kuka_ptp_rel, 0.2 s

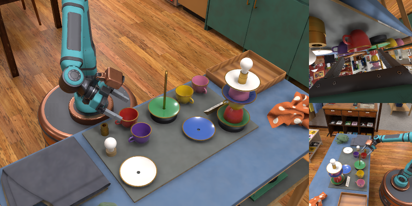R joints 25 -10 127 68 65 -108, 598 -44 94, 56 66 -50, -77 64 0, 100. Camera 1503 -449 1022, -63 39 -67, 50 87 3

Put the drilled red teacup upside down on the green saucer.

PTP_REL {A1 -0.75, A2 0.67, A3 0.72, A4 0.83, A5 -1.14, A6 -1.14}
